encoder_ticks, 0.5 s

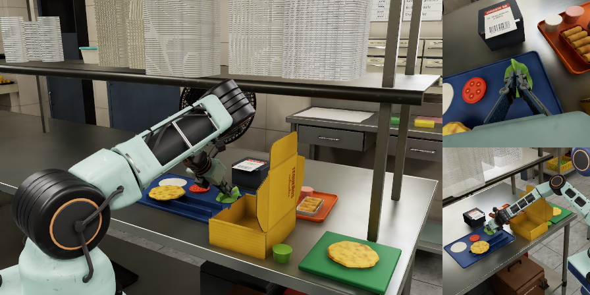R joints -1 71 56 86 -121 50 -84, 684 372 27, 70 17 -69, 23 -97 0, 2. Torso joints 409. Base. Camera -155 -561 532, 63 72 -27, 75 -66 -1
2037,2853,2689,3030,669,2612,1087,2,409,0,0,2048

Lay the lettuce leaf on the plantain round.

2102,2749,2747,3139,739,2641,1072,0,410,0,0,2048
